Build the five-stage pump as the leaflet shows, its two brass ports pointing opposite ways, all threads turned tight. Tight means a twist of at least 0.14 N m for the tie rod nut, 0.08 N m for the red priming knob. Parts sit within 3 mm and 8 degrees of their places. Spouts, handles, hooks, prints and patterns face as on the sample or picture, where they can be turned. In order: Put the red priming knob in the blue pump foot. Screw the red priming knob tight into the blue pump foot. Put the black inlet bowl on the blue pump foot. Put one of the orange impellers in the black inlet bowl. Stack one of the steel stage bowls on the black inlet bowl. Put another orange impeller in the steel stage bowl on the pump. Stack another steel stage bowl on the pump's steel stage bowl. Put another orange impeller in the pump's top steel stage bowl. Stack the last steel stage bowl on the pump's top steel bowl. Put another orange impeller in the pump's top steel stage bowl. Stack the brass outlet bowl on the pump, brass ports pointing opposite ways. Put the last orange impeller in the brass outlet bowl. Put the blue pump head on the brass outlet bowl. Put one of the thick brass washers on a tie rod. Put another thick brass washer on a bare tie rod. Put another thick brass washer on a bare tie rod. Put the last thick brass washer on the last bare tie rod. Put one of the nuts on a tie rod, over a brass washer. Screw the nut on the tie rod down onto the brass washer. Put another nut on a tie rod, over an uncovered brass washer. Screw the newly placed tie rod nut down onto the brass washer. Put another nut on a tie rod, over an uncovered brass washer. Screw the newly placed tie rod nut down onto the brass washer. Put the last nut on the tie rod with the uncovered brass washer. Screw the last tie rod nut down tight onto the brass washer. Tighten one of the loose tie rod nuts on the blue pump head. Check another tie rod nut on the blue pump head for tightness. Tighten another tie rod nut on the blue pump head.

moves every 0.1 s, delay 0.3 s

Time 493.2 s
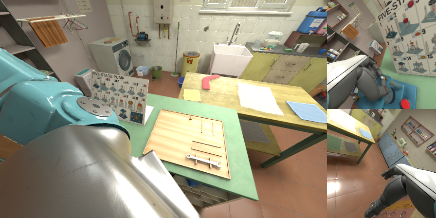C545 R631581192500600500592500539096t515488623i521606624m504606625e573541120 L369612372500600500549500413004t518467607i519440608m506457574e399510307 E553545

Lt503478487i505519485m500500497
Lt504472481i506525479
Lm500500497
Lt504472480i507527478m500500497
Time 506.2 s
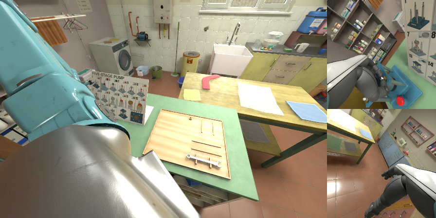C545 R631581192500600500592500539096t515488623i521606624m504606625e573541120 L369612372494599489590500456003t518468606i519443608m507456574e412507325 E553545

Lt504472480m500500497
Lm500500497
Lm500500497
hold
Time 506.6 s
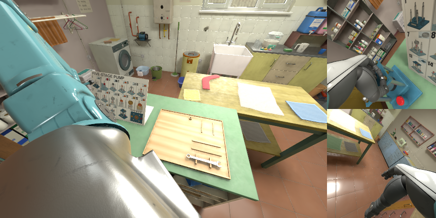C545 R631581192500600500592500539096t515488623i521606624m504606625e573541120 L369611372494599489590500456002t518466606i518442608m507456570e412507325 E553545

Lm500500497
hold
Lm500500497
L500502500500503500500
L500502500500508500500
L500502500500511499500
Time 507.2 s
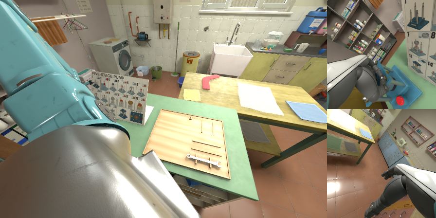C545 R631581192500600500592500539096t515488623i521606624m504606625e573541120 L369611372494599489590500456001t518465606i518442608m507456565e412507325 E553545

L500502501500512499500
L500502501499512500500
L500502501499512500500
L500502501500513500500
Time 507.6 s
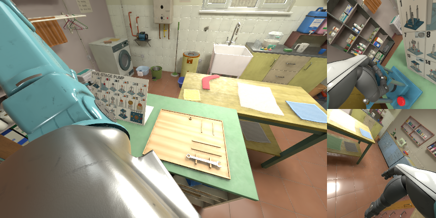C545 R631581192500600500592500539096t515488623i521606624m504606625e573541120 L369611372493599490586500449001t519465606i518442609m507456563e411506324 E553545

L500502501500513500500
L500502501500510499500
Li507528475m500499499
hold
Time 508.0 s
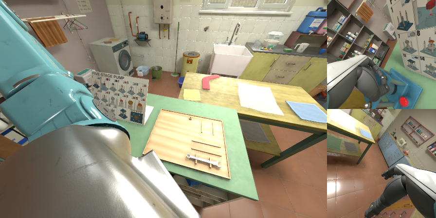C545 R631581192500600500592500539096t515488623i521606624m504606625e573541120 L369611372491599491576500435002t521466607i518442609m507456563e409506321 E553545

hold
hold
hold
L500500501500500500500
hold
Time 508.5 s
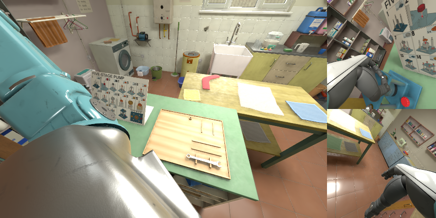C545 R631581192500600500592500539096t515488623i521606624m504606625e573541120 L369611372491599491571500429002t522466607i518442609m507455562e408506319 E553545

hold
hold
L500500500500500500500t499473479
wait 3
Lt499479487i505522484
Lt499493497i501508496
Lt500501500i500499500
Lt500502500
Lt500503500i500497500
Lt500503500
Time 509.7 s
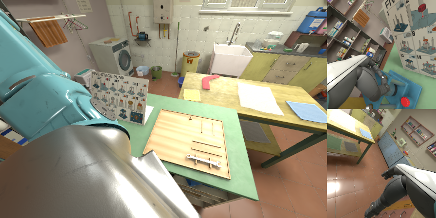C545 R631581192500600500592500539096t515488623i521606624m504606625e573541120 L369611372491599491571500430002t521466607i518442609m507455562e408505319 E553545

Lt499505500i499493499m500501502
Lt498503500i499495499m500501507
Lt497502500i499497499m500502507
Lm500501507
